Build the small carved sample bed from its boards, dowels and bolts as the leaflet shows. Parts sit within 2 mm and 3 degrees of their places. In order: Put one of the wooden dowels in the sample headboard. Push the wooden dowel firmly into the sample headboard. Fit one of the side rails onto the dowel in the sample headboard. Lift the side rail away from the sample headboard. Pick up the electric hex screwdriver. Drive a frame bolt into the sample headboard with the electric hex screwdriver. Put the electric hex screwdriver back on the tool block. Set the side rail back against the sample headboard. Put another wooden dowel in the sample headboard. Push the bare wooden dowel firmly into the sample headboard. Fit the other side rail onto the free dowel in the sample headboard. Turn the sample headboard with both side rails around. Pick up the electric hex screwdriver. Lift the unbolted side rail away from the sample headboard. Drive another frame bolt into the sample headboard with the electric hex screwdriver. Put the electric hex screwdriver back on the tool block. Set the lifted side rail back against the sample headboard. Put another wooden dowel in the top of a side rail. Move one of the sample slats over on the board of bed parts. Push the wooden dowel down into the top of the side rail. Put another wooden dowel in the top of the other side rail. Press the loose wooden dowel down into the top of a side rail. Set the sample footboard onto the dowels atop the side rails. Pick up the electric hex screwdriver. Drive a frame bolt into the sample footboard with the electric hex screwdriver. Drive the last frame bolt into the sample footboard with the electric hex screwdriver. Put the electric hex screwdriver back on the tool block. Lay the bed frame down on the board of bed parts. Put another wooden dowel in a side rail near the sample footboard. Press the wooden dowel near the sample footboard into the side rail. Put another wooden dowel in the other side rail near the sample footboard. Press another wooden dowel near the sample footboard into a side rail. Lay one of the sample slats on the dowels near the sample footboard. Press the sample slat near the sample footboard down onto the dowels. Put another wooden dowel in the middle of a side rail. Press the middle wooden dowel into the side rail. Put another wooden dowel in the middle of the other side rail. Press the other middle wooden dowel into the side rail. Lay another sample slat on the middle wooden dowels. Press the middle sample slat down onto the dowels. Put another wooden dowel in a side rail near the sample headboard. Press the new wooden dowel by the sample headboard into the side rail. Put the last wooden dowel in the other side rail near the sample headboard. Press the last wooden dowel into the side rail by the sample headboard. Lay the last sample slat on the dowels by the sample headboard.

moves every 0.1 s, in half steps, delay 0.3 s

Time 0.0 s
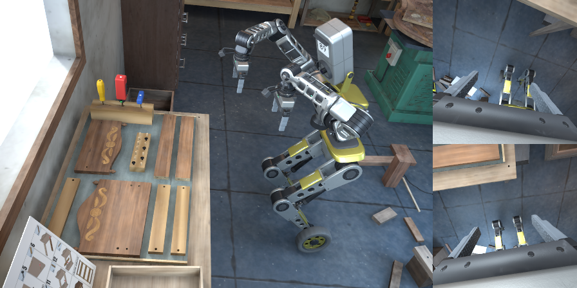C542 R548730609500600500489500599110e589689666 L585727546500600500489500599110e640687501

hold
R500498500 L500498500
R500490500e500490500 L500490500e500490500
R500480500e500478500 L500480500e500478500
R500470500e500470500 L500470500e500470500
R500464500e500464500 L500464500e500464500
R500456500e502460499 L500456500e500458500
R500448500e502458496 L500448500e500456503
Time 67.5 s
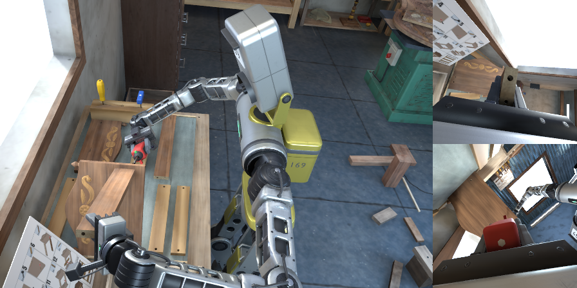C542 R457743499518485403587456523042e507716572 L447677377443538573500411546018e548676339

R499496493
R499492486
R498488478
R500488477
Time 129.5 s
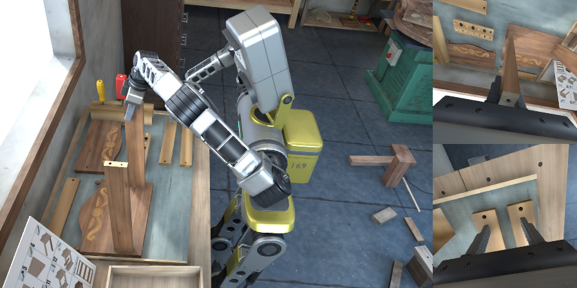C542 R487781595500600500600500499065e544682598 L448696495472596500499500400018e495633432

hold
L495488497
L494472492
L496448488497502500500
L500430487493508501500
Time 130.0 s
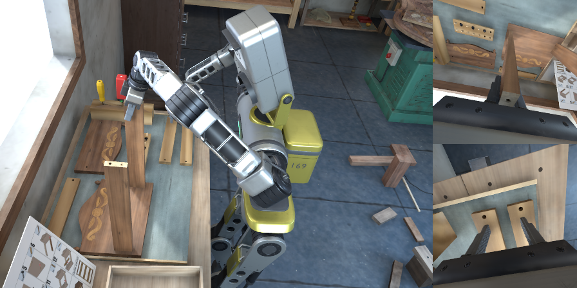C542 R487781596500600500600500499065e544682598 L448696495472596501499500400018e495633431

L505420483485520504500
L509432482484532505500
L514452486484544505500e514482476
L518468491487554506500e511488468
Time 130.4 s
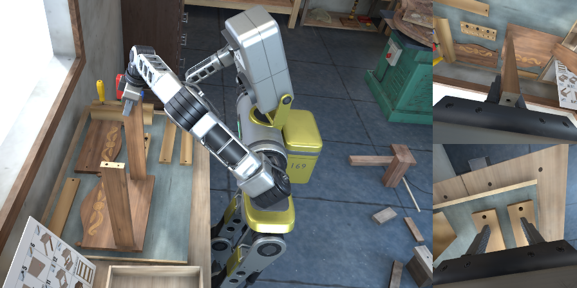C542 R487781596500600500600500499065e544682598 L448686491475596507494506400018e496629424

L519474492491558505500e504496461
L520480489491558505500e502500460
L520486484491556505500e500502459
L518492478486556508500e503502459
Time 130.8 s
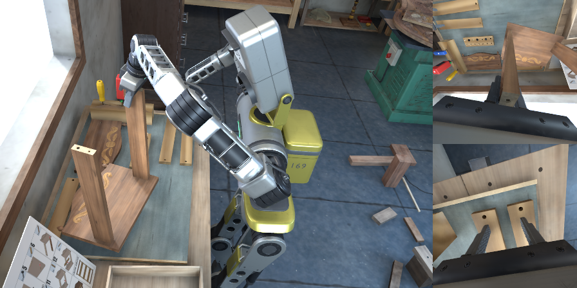C542 R487781596500600500600500499065e544682598 L452677488477596514459503409018e496628415

L518494478486554511500e500508462
L518492478489556512500e502508460
L518492478492558509500e503508459
L518492481495556509500e500514459
